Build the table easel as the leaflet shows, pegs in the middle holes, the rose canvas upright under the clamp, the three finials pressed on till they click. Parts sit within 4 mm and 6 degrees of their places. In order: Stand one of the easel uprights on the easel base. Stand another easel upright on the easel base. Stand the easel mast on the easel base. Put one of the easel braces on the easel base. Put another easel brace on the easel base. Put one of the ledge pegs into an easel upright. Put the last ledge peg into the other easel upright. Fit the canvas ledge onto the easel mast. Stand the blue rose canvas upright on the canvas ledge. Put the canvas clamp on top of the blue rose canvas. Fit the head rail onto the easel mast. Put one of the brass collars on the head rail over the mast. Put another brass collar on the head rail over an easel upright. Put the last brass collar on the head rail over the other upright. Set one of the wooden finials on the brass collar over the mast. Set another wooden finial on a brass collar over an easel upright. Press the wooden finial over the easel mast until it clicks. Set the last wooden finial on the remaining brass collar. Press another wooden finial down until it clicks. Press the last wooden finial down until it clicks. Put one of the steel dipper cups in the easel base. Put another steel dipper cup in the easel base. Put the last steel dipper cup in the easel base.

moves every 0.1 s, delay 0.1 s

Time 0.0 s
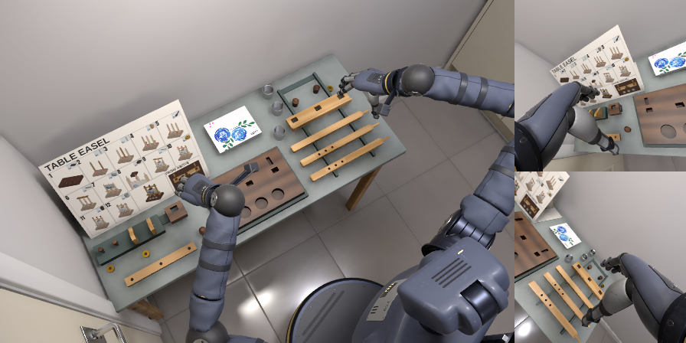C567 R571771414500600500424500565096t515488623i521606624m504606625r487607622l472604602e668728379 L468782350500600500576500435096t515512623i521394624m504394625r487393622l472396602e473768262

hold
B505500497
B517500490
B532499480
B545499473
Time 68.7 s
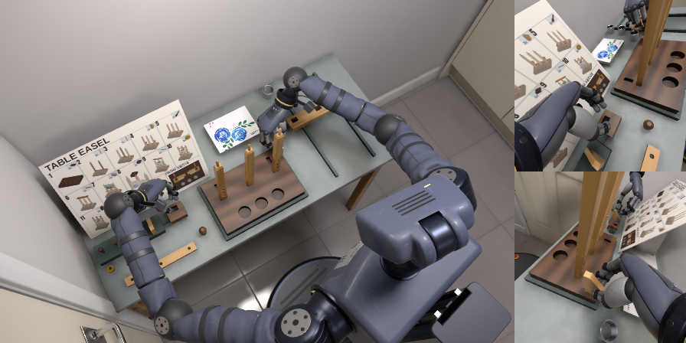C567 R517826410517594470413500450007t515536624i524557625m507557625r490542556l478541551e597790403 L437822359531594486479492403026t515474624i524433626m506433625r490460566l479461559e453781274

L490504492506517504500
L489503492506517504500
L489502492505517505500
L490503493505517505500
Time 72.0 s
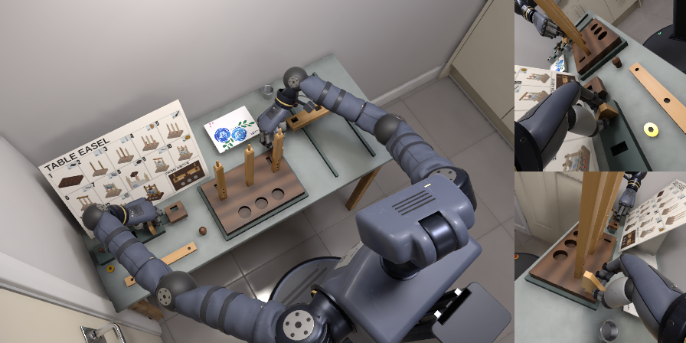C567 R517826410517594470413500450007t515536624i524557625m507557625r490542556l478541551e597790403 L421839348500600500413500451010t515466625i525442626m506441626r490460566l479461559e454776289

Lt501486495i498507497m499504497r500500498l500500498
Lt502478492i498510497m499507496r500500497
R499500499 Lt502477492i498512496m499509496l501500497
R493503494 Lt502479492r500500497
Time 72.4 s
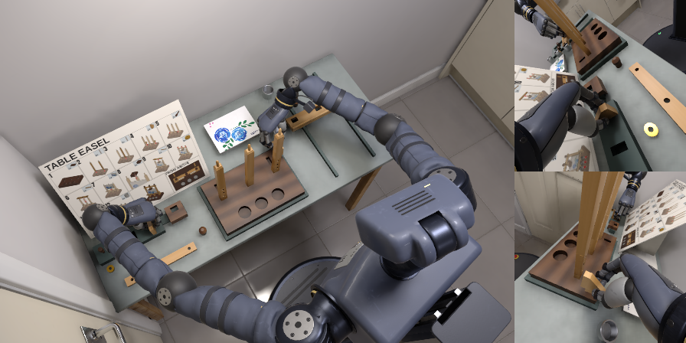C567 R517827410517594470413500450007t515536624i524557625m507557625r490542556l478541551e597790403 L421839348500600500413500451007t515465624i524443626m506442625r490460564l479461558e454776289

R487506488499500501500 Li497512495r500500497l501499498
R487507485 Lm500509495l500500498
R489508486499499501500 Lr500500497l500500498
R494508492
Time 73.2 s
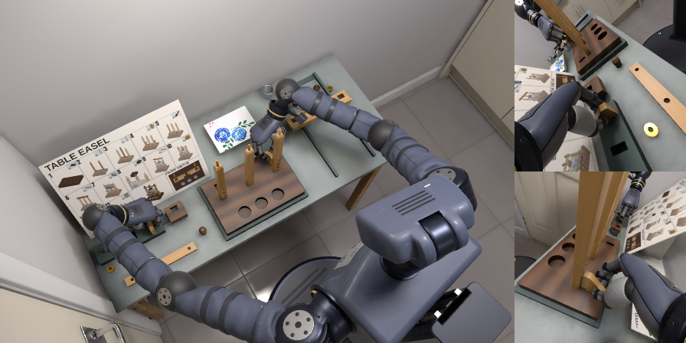C567 R511832404516594469414498449007t515536624i524557625m507557625r490542556l478541551e593793400 L421839348500600500413500451007t515464624i524443626m506442625r491459558l479459553e454776289

R500510500
R500506500
Rt503521492i499491497m499489495r500501500 Lr500499499
hold
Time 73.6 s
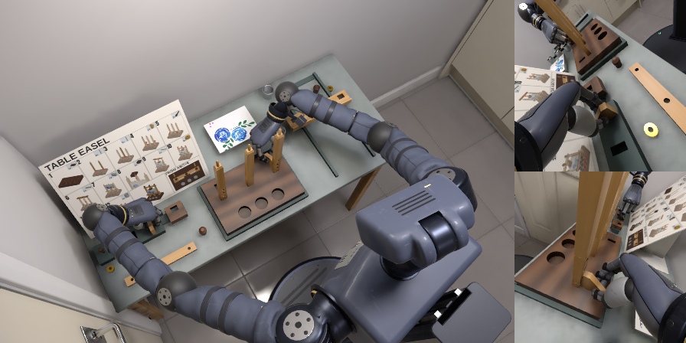C567 R511836403515594469414497449007t515536624i524557625m507557625r490542556l478541551e593794399 L421839348500600500413500451007t515464624i524443626m506442625r490458557l478459551e454776289

hold
Rt501511497i499496499m499494498 L500491500
Rt499500500i499500500m499500500r500499500 L501482501
Rt499499500i499501500m500501500 L507478505e495497485
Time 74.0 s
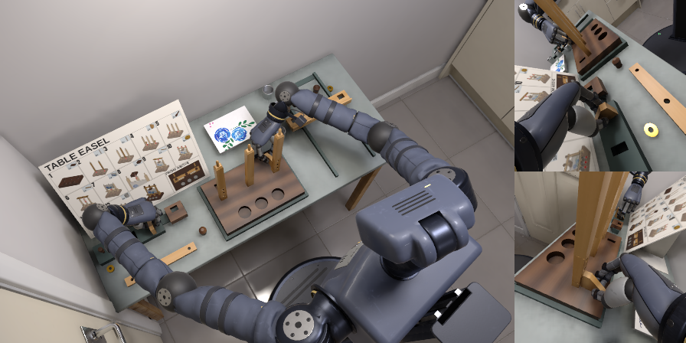C567 R511836404515594469414497449007t516535624i525557625m507557626r490543556l478541551e593794399 L421838348500600500413500451007t515464624i524443626m506442625r490458556l478458551e454776288

Rt500498500i500503500m500503500 L515478510501499500500e494500485
Rt500497500i500504500m500504500 L526482518e500506491
Rt500493500i500508500m500510500r500499502l500499501 L535488525e505510498
Rr500497503l501498505 L540493528501499499500e506511502
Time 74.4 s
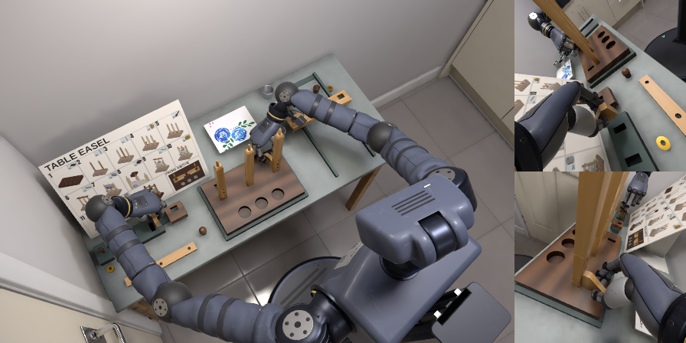C567 R511836403516594469414498449013t515532625i524560625m507560626r490542556l478541551e593794399 L427829353500600501413500450007t515464624i524443626m506442625r490458556l478458551e452776283

R500498501r500499506l500499504 L541496528e507510505
R499490502l500499503 L541498528501500499500
R498481504m499499500r500499503l501499504 L540500528
R497475506r500500502l501499504 L538500526501501498500
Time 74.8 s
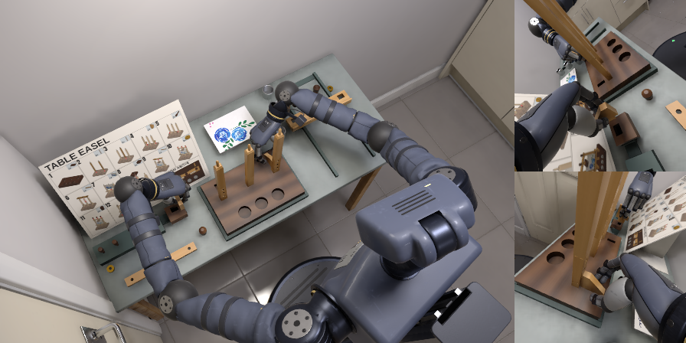C567 R511834404516594469414498449026t515526625i524567625m507569626r490540562l478540555e593793400 L445826365501600501414501449007t515464624i524443626m506442625r490458556l478458551e455781285

R498475507500501500500r500500502 L534499523
R505481511500506500500r500500502 L526499518
R514489516499511500500r500500502l500500501 L518499513500500499500
R521496520498515500500 L510499507
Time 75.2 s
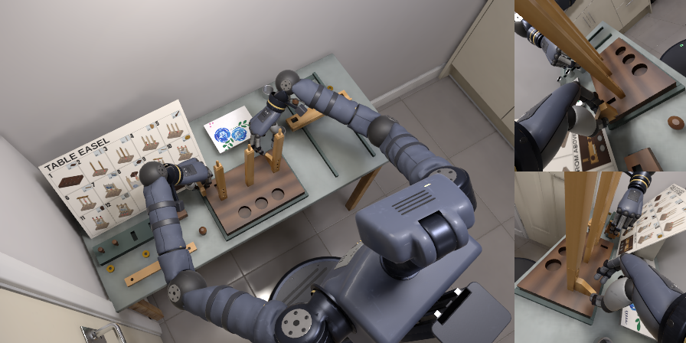C567 R510825407515594469413497451026t515526625i524567625m506567626r490540564l479539559e594790402 L459826375502600502413503450007t515464624i524443626m506442625r490458556l478458551e459784291

R526501522499517500500
R527503522499518500500
R528504522499519500500
R528504523499519500500
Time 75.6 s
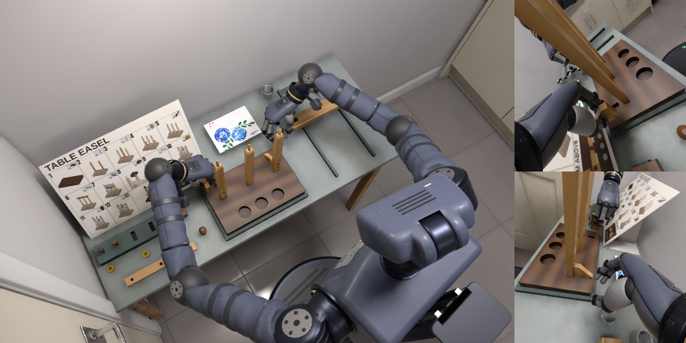C567 R521824417506593464403497476026t515526625i524567625m506567626r490540565l479539559e608792403 L462826377503600502413504450007t515464624i524443626m506442625r490458556l478458551e460784293

R528504523499519500500
R528504523499519500500
R529504523499518500500
R529503523500518499500
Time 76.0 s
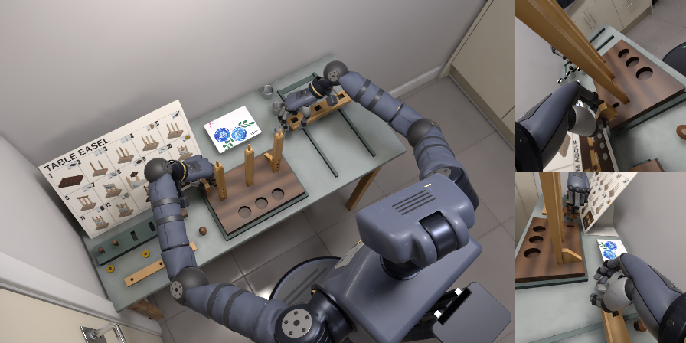C567 R532826426496593463400497502026t515526625i524567625m506567626r490540565l479539559e623792401 L462826377503600502413504450007t515464624i524443626m506442625r490458556l478458551e460784293

R529503523500519499500
R529503522499519500500
R529504523499518500500
R529504523499518500500
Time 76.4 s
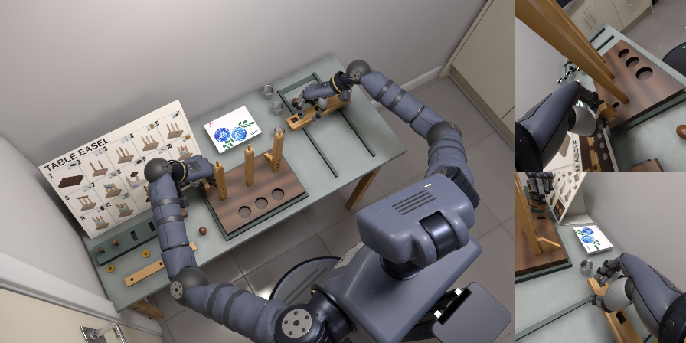C567 R546827437485592465406497534026t515526625i524567625m506567626r490540565l479539559e637790397 L462826377503600502413504450007t515464624i524443626m506442625r490458556l478458551e460784293

R529503523499519499500
R529503523499519499500 Lt502480493
R530503524500518500500
R530503524500518500500
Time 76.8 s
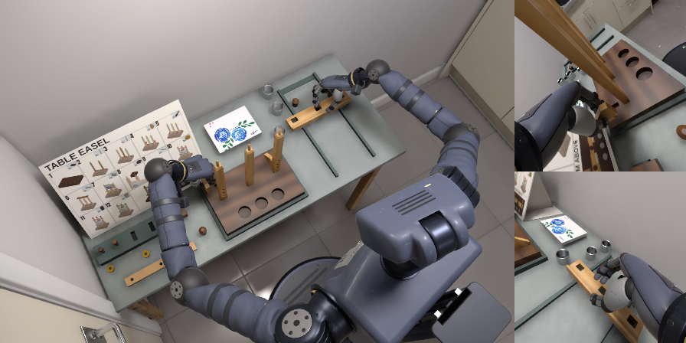C567 R558829448476592469420499559026t515526625i524567625m506567626r490540565l479539559e647787394 L462826377503600502413504450007t515464624i524443626m506442625r490458556l478458551e460784293

R529503523499519500500
R528504522499518500500e515491496
R525505520499516500500
R520505517499512500500
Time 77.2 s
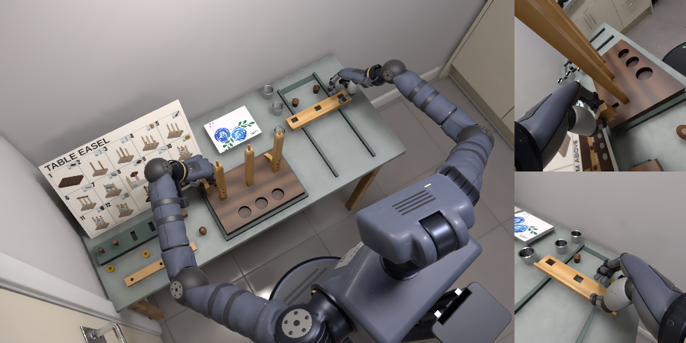C567 R569830457468591475437499577026t515526625i524567625m506567626r490540565l479539559e654784391 L462826377503600502413504450007t514464624i524443626m506442625r490458556l478458551e460784293

R514506511499508500500
R507503506500504499500
R502501501
hold
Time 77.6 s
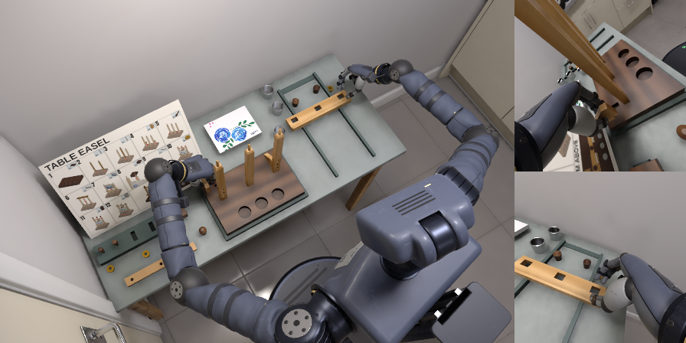C567 R577832464465591479450500587026t515526625i524567625m506567626r490540565l479539559e656783390 L462826377503600502413504450007t514464624i524443626m506442625r490458556l478458551e460784293

hold
R500500500i500501500
Rt500493501i500510501m500504500r500500502
Rt498473501i500526499m500516500r499502516l501500505
Rt499454493i499550488m500542494r497525542l499507530
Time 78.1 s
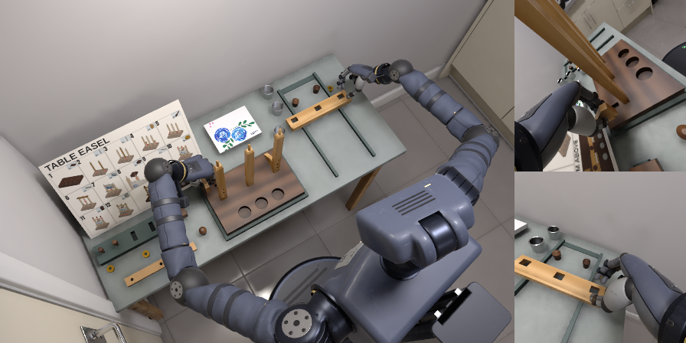C567 R577832464465591479450500587029t515525625i524570626m506568626r490540566l479539559e656783390 L462826377503600502413504450007t514464624i524443626m506442625r490458556l478458551e460784293

Rt500452486i497546485m498554485r496566544l494541545
Rt499464482i497535483m498540486r498581523l488577525
Rt500481487r501561499l492578492
Rt501492492m499509494l495543482
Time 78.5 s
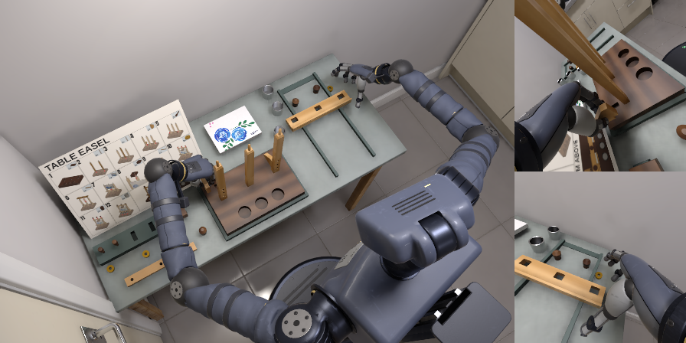C567 R577832464465591479450500587096t514472614i522623612m505621615r486598616l472578607e656783390 L462826377503600502413504450007t514464624i524443626m506442625r490458556l478458551e460784293

Rr501513493l501515486
Rm500504497l501505494 L501500500
L509503502499499501500
L518506504497498501500
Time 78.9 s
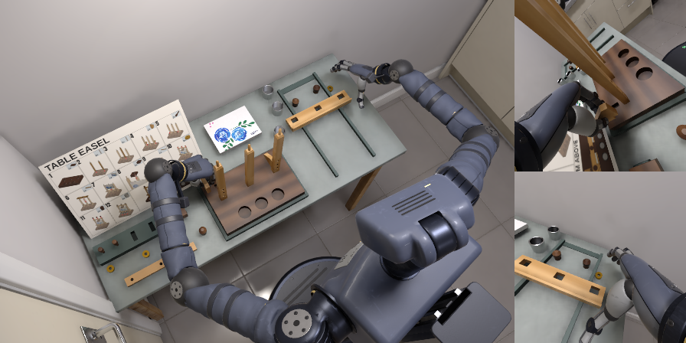C567 R577832464465591479450500587096t515464607i521630607m504630609r488630605l470623586e656783390 L462826377503600502413504450007t514464624i524443626m506442625r490458556l478458551e460784293

L520507504497498501500
Rl500501499 L517507504498498501500
L510508501
L504508499
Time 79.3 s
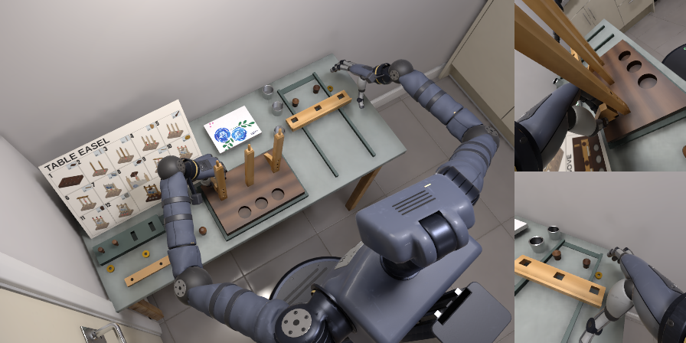C567 R577832464465591479450500587096t515464606i521630607m504630608r488631605l469625584e656783390 L470829379501600498415500447007t514464624i524443626m506442625r490458556l478458551e462787294

L501509499
L500509499
L500509500
L500509500
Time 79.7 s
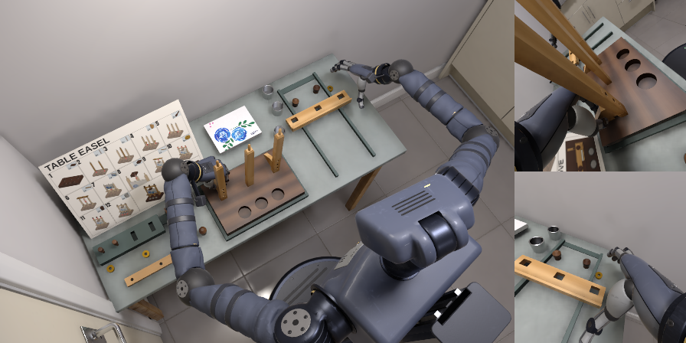C567 R577832464465591479450500587096t515464606i521630607m504630608r488631605l469625583e656783390 L471833378501600498415500447007t514464624i524443626m506442625r490458556l478458551e463788293

L500506500
hold
L500501500499500500500
hold
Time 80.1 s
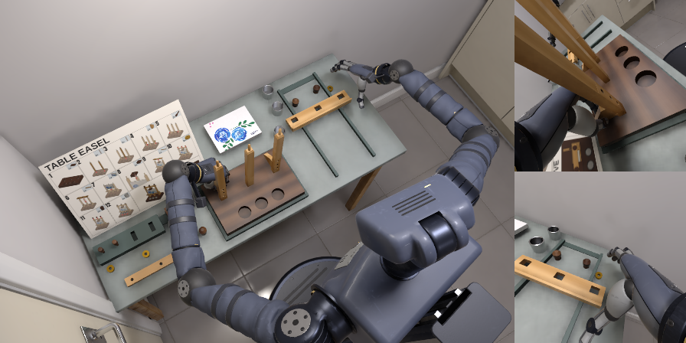C567 R577832464465591480450500587096t515464606i521630607m504630608r488631605l469625583e656783390 L471835379501600498415500447007t514464624i524443626m506442625r490458556l478458551e464789293

hold
Rt500503504i500495504m500495504r500495504l501496505 Lt502484495i499509497m500507497
Rt500511509i500488510m500488510r500488510l503490511 Lt501495498i500503499m500502499
Rt500512509i500488510m500488510r500488510l502489511 Lt500501500i500499500m500499500
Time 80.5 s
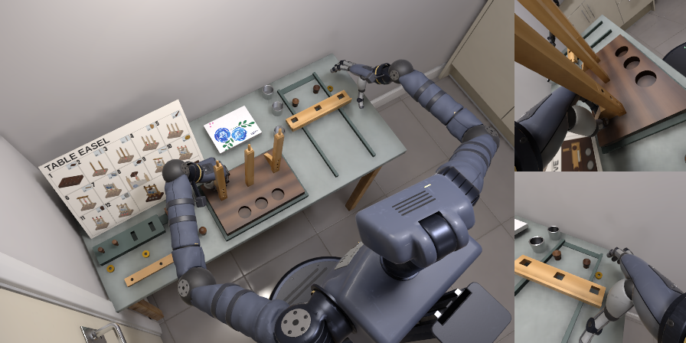C567 R577832464465591479450500587096t515465607i521629608m504629609r488630605l470624584e656783390 L471835379501600497415500447007t514465624i524443626m506442625r490458556l478458551e464789294

Rt500510507i500487509m500488509r500488509l501489510 Lt500502500i499498500m500498500
Rt500506504i500486509m500487508r500487508l500489509 Lt500503500i500497500m500497500
Rt500504502i500487507m500487506r500487506l500490508 Lt500504500i500496500m500496500
Rt500504502i500487505m500487504r499487504l501490506 Lt500507500i500491500m500493500r500500503l500501503
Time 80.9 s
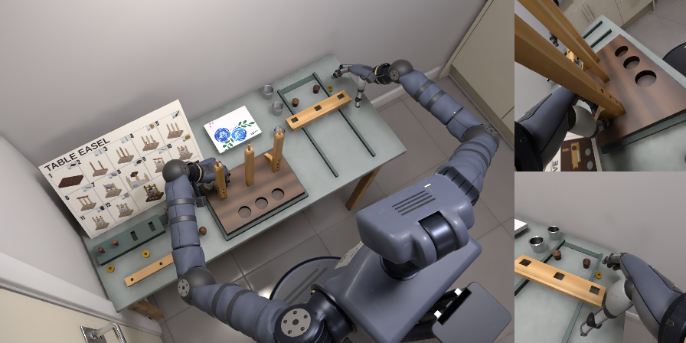C567 R577832464465591479450500587096t515478618i521610622m504611623r488611619l471608600e656783390 L471836379501600497415500447013t514468624i524441626m506440625r490458556l478458551e464789294

Rt500505502i500488502m500488501r499488501l501490506 Lr500501504
Rt500507504i500491501m500487500r500487500l500490505 Lt501503500i500495500r500500505l501502506
Rt500507504i500488500m500488500r500488500l500489504 Lr500500504l500501503
Rt500510504i500489500m500489500r500489500 Lr500500503
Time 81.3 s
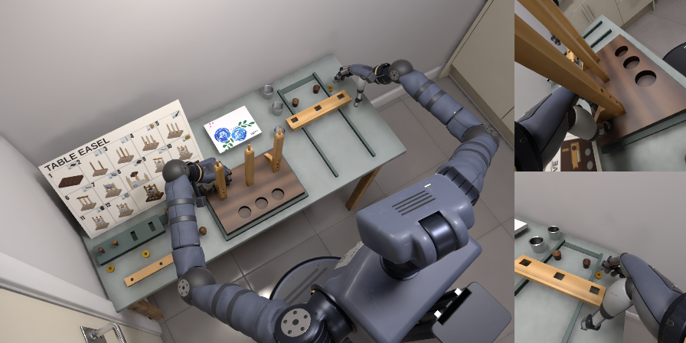C567 R577832464465591479450500587096t515485621i521595626m504595625r487595621l472595607e656783390 L471836379501600497415500447026t515474624i524433626m506433625r490458561l479460555e464789294

Rt500512502i500496500m500495500r500494500l500496501 Lr500500502l500500502
Rt500510501i500497500m500496500r500496500l500499500 Lr500500502
Rt500511500r500499500
Rt500511500 Lr500501501l500500502
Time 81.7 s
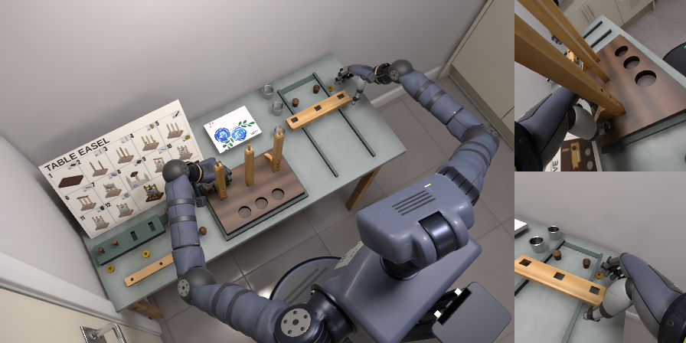C567 R577832464465591479450500587076t515497624i521588626m504587625r487587621l472588609e656783390 L471836379501600497415500447026t515474624i524433626m506433625r490458564l478461557e464789294

Rt500505501i500498500m500498500 Lr500501501
Rt500502500i500499500m500499500
Rt500503500i500499500 Lr500501501l501500501
Rt500512500i500495500m500498500
Rt500499500i500500499m500501500
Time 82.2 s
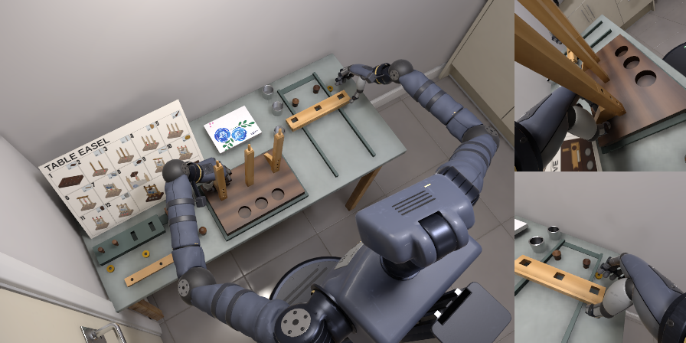C567 R577832464465591479450500587064t515506625i521585626m504585625r487586621l472588609e656783390 L471836379501600497415500447026t515474624i524433626m506433625r490459565l478461559e464789294

Rt500499500i500502500m500501500
Ri500503500
hold
hold
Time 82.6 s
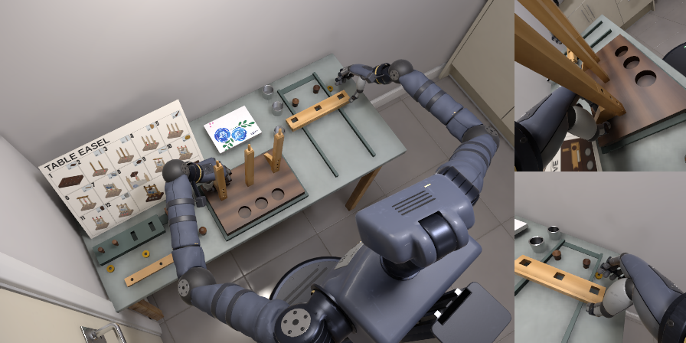C567 R577832464465591479450500587062t515508625i521585625m504585625r487586621l472588609e656783390 L471836379501600497415500447026t515474624i524433626m506433625r490460566l479461560e464789294

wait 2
L500499500
L499493501e496494500
L498486503
L497482504
L498481504
